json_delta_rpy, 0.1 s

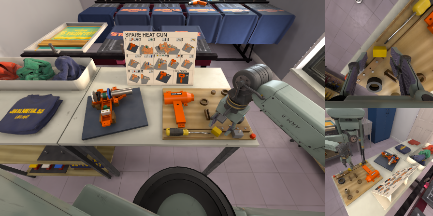R 578 -106 75, 0 0 -100, 48 87 0, 55. Base. Head 20 50. Camera 228 26 536, 60 22 -77, 34 -94 0

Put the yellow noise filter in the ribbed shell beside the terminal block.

{"arm": {"position": {"x": 2.3, "y": 0.8, "z": -6.6}}}
